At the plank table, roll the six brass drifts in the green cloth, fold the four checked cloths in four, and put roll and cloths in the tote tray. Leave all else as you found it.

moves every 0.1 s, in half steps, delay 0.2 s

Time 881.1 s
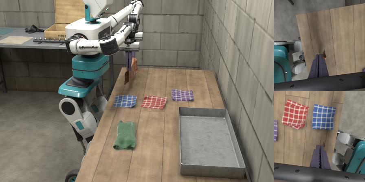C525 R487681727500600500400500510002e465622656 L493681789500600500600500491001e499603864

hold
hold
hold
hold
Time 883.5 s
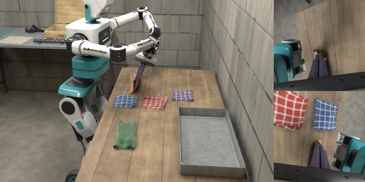C525 R500698726463593504408463509002e475636667 L506698788462593503592538491001e510617856

R528526499 L528526499
R528524497 L528526499500500502500
R528524497500500500500 L528524497e510508481
R528524497 L526524497
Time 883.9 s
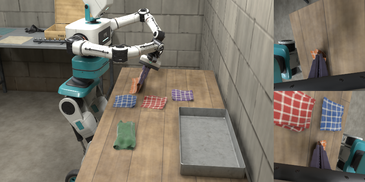C525 R506704726462592504408461509002e478638671 L512704788462592503592538491001e512621853

R528526497 L528524497
R528524499500500502500 L528526499500500500500
R530524499 L530524499
R530524497 L530524499500500502500
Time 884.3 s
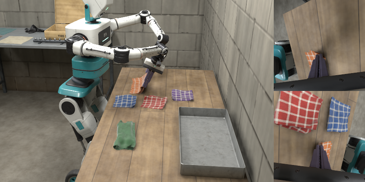C525 R512709725461592504408461509002e480641675 L518709787461592504591540491001e514623850

R528524497500500500500 L530522497
R528522497 L528522497
R528520497 L528520499
R528518499 L526518499
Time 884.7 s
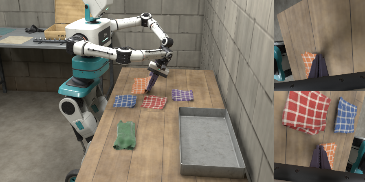C525 R519714724460591504409459509002e482644682 L525714786459591504591541491001e516628846

R524516499 L524514497
R520512498 L520512498
R512506499 L512508499
Le501494494
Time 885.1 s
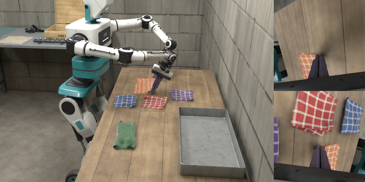C525 R524718724460591504409459509002e484646689 L530718786459591504591541491001e517631842

hold
hold
hold
R506500499499500494514 L506500501499500494515
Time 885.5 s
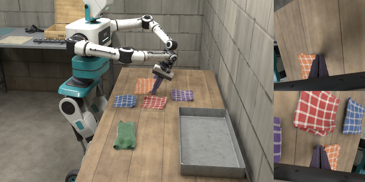C525 R525719724460592504409460509002e485646691 L531719786460591504591540491001e517630841

R512502499499500488500 L510500501499500488500
R514500498498500486500 L514502498500500484500
R516500498498500484500 L516502498500500484500
R520502498498500484500 L520500498498500484500
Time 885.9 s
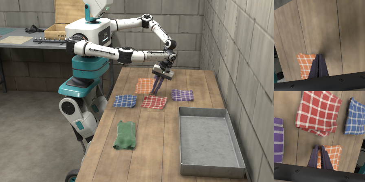C525 R527719724465594503407465509016e484646688 L533719786465594503593535491003e517629842

R520502500500500484500e496486480 L522500497498500484500
R520502498500500484500 L520502500498500484500
R518500498498500486500 L518502498498500486500
R512500499499500492500 L512500499499500492500
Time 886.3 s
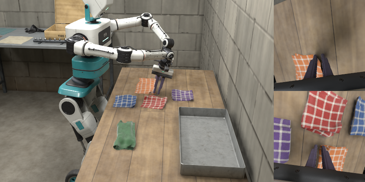C525 R531719723477597502403477509016e483643684 L537719785477597502597523491016e516627844

L504500500
hold
hold
R500478500499500494524 L500480500499500494524
R500458502499502490500 L502458498499500490500e491470513
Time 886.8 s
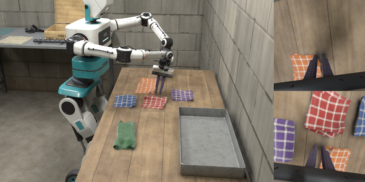C525 R533719723482598502402482509016e482642682 L539719785482598502598518491016e516626845

R491452505499508490500 L507452493497508490500e493468507
R477458509499516490500 L509462489497518492500
R465472512499524492500 L511474489497524494500
R458484517501530494500 L509482487496530496500
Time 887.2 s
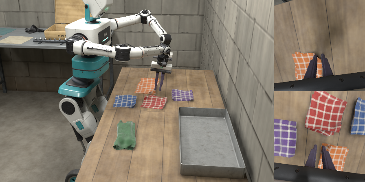C525 R532712724488599501401488512029e481638677 L540712785488599501599512488020e514622847

R454490519502532496500 L509488487496532496500
R452492518500534498500 L511492487496532496500
R452492518500534498500 L512492484496532496500
R454492519502532496500 L512492484496532496500
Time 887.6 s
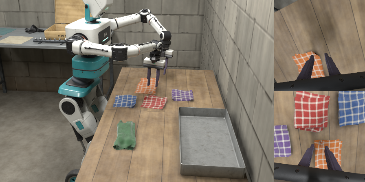C525 R524708727495600503406494532040e477635669 L542708782492600500594508467040e514620846

R454490517502532496500e488486483 L510490485496532496500e503496488
R452490518500534496500e490484487 L508492485498532496500e503496488
R452492518500534496500e493488491 L508492485498532496500e503498490
R454492519502532498500e495490495 L506494485496532498500e503502492
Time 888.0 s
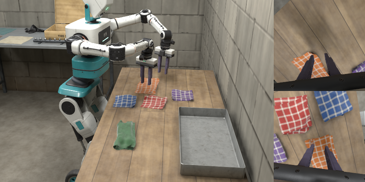C525 R513706731499600504417497555040e474633665 L544706778494600499583504445040e515621844

R462496522502532498500 L504496483496532498500e503504492
R473498525500532496500 L500498482498532496500e503502490
R483502526500532496500 L493500477498532498500e504502485
R491504527502532498500 L489502473498532500500e506502479
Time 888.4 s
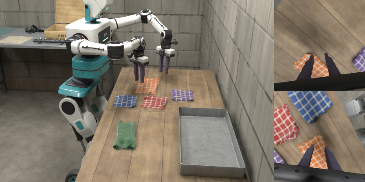C525 R503704736504600504433500574040e473631663 L546704775495600497567501426040e516621842

R497508529504532498500 L485506472500532500500
R499508530502534496500 L480508470500532498500
R501508530502534496500 L478508470500532498500
R501508530502532496500 L479508472500532500500
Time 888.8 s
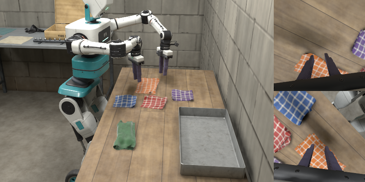C525 R501705742507600503453501588040e476630668 L543705769495600498546500411040e517621838

R501508530502532496500 L479508472500532500500
R502508532502532496500 L480508470500532498500
R502508532502532496500 L480508470500532498500
R501508530502532496500 L480508470500532500500e503502471
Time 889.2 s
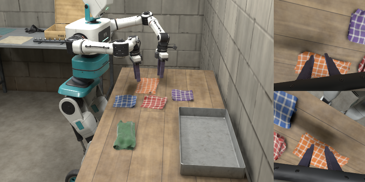C525 R501706748511599502474501597040e479631674 L539706764496600499526500403040e518623833

R501508528502532496500 L481508472500530500500e501500476
R501506526502528496500 L483506476500528500500e501502478
R500502516502516498500 L488504485500518500500
hold
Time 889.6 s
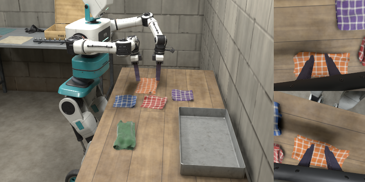C525 R502708755515599499502501600040e483632682 L534708756496600500499500400040e518624827

hold
hold
R502516504 L496514502
R503530506 L494530503
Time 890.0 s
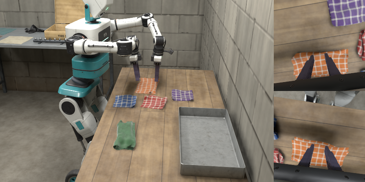C525 R502709757515599498510500600040e483632684 L533709754496600501490500400040e518624825

R505534505 L492536503
R504532504500500502500 L492532503
R504530504e503510506 L492530503
R502526504 L494528503
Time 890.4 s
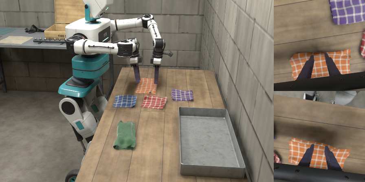C525 R502714758515599498509500600040e484636685 L532714755496600501491500400040e519626825

R502520504 L496522502
R502514504 L498514500
R502508502 L498508500
hold
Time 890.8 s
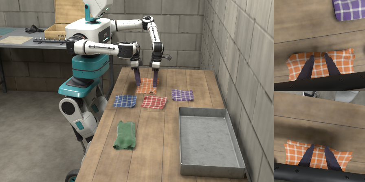C525 R503720759514599498509500600040e484638687 L530720756496600501491500400040e519630825

hold
R500502500500500502497 L500504500500500500497
R500502500500500502496
R500502500502500500508
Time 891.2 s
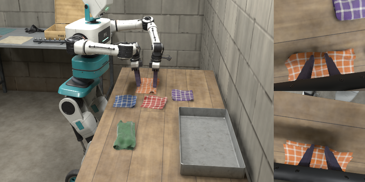C525 R503720759515599498509500600040e484638687 L530720756497600500491500400040e519630826

L500504500500500502508
R500502500500500500497 L500504500500500502497
hold
hold
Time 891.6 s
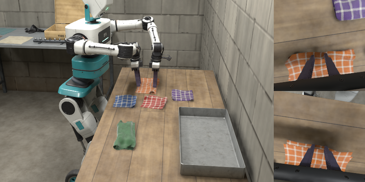C525 R503720759514599499509500600036e484639687 L530720755497600500491500400037e519630826

L498504500500500500508
L498504500500500500497
R500502500500500500497
hold
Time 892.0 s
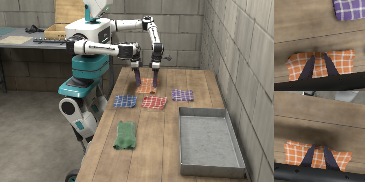C525 R503720759514599498509500600034e484638687 L530720755496600500491500400035e519630826

R500502500500500500497
hold
R500502500500500500497 L500504502502500500497
hold
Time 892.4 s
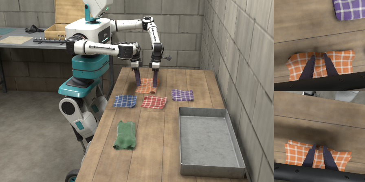C525 R503720759514599498509500600028e484638687 L530720755497600500491500400032e519630826

R502502498502500500497 L500504500500500500497
hold
R500502500500500500497 L500504502500500502497
hold
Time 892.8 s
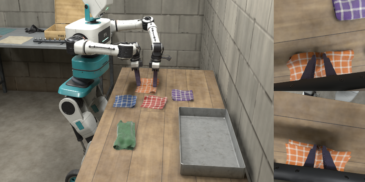C525 R503720759514599499509500600022e484638687 L530720755497600500491500400027e519630826

R500502500500500500497 L500504502500500500497
hold
R500502500500500500497 L500504502502500500497
hold
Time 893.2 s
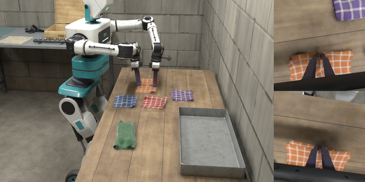C525 R503720759514599499509500600016e484638687 L530720755497600500491499400021e519630826

R500502500500500502497 L500504502500500502497
Le500496498
R500502500500500500497 L500504502502500500497
L500504502502500500500
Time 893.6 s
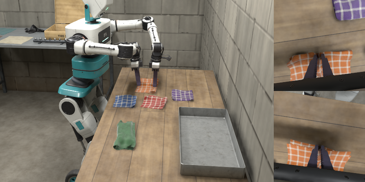C525 R503720759514599498509500600011e484638687 L530720755497600500491500400016e519630826

R500502500500500500497 L500504502500500500497
hold
L500504502502500500497
hold
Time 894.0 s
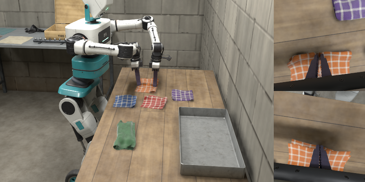C525 R503720759514599498509500600003e484639687 L530720755497600500491500400010e519629825

hold
R500502500500500500508 L500504502500500502500
hold
hold
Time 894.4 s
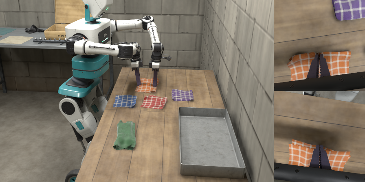C525 R503720759514599498509500600003e484639687 L530720755497600500491500400006e519629825

hold
hold
hold
hold
R500502500500500500508
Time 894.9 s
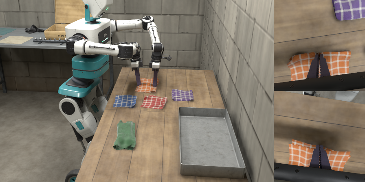C525 R503720759514599498509500600004e484638687 L530720755496600500491500400006e519629825

hold
hold
R500500500500500502490 L500502502
hold
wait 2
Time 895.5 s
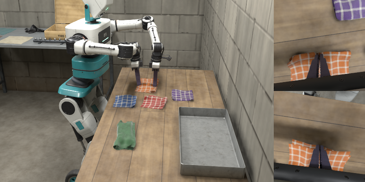C525 R504720759514599498509500600004e484638687 L530720755496600500491500400006e519629825

hold
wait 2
R498492500500502500500 L500494502500502500500
R498482500 L500484502
R500476500500502500500 L500474500500504502500
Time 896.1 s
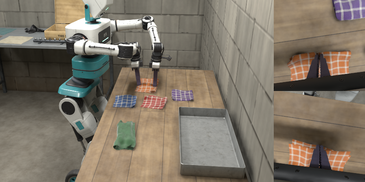C525 R503720759514599498509500600003e484639687 L530720755496600500491500400006e519629825

R500472500500504500500 L500470498500504502495
R500466500500506500500 L502466500500504502500
R500464500 L502462500500504502500
R500462500500502500500 L500460500
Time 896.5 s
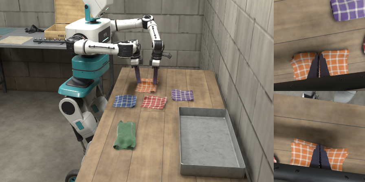C525 R503715759514599498512500599003e484636687 L530715755495600500488500401005e519627826

R500462500 L500460500e496474500
R500460500 L500462500
R500462500 L500462500500502502500
R500462500 L500460500
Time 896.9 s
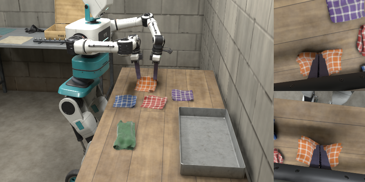C525 R503708759514599498514500599003e484632686 L530708756495600501487500401002e518623827

R500460498 L500460500500500502500
R500460498 L500462500
R502462498e496474498 L502462500502498502500
R504462496500494502500 L502462502502494502500
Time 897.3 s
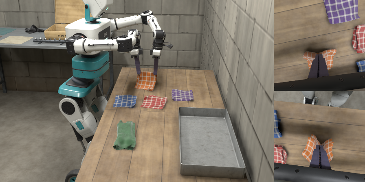C525 R503698759514599498514500599003e483628686 L530698756494600501486500401002e517619827

R503462494500490502500 L502462502500490502500
R503466494500490502500 L504466502500490502500e494480503
R503472494500492500500 L504470502500492502500
R501476494500492500500 L504476502500492502500
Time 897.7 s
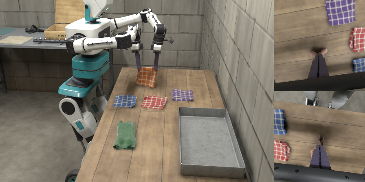C525 R504689758513599499510500600003e482623685 L531689756492600501490500400002e517616827

R502480496500494502500 L504482502500492500500
R502490498 L502488500500496500500
R500498500498498500500
R500500500
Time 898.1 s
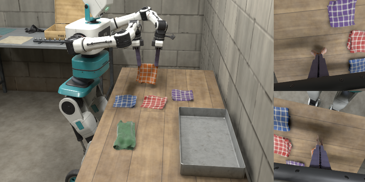C525 R504684757513599500504500600003e481621683 L531684756491600501496500400002e516613828

R500500500500500500500
hold
hold
hold
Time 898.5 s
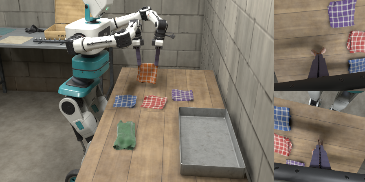C525 R504683757512599499503500600003e481620684 L532683756491600501497500400002e516613827

hold
hold
hold
hold
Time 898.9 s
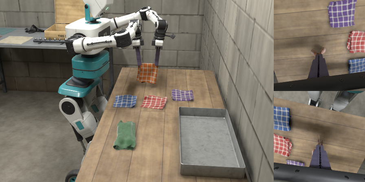C525 R504683757512599499504500600003e481620684 L532683756491600501497500400002e516613827

hold
hold
hold
hold
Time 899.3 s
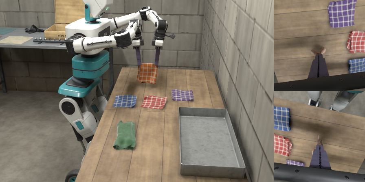C525 R504683757512599499504500600003e481620684 L532683756491600501497500400002e516613827

hold
hold
hold
R507500491498490500500 L504500502496490498500
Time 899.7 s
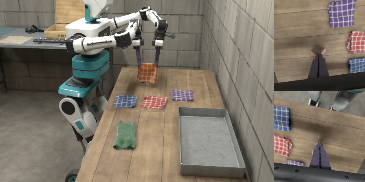C525 R504683757512599499504500600003e481620684 L532683756491600501497500400002e516613827

R514498482494480499500 L506500501494480499500
R518498478490476499500 L510498501492474499500
R519498476488472497500 L512498499490472499500
R521498473488468497500 L512498499488470499500
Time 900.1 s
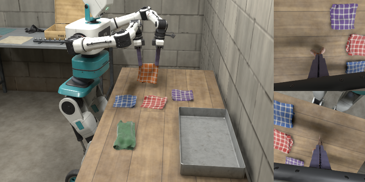C525 R506683754513599498494503600003e481621683 L532683756492600497506497400002e516613830

R523498471488468497500 L512498501488468499500e494496531
R523498471490468499500 L512498501488468499500
R523498471488468499500 L512498499488468497500
R523498471488468497500 L512498499490468497500
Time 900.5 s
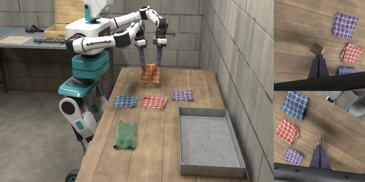C525 R510683749515599493474511596003e481620682 L535683756494599487527489404002e515613836

R523498471488468497500 L510498501490468499500
R523498471488468499500 L508500499488468499500
R523500473488468497500e492492487 L508502497488468497500e493498525
R523502475489468493500e492492485 L506502497489468493500e490490521
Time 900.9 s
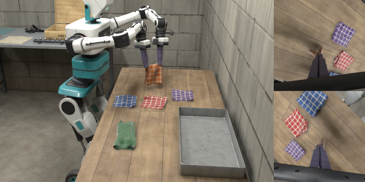C525 R516682742519597488448520583003e480620679 L538682756501597477552480417002e514613842

R522502477491470489500e492496485 L506502497491468491500
R522504479490470487500e492500483 L504504498491470489500
R524506481490470487500e490498479 L502504498490470487500
R524506481490470487500 L500504496488470485500
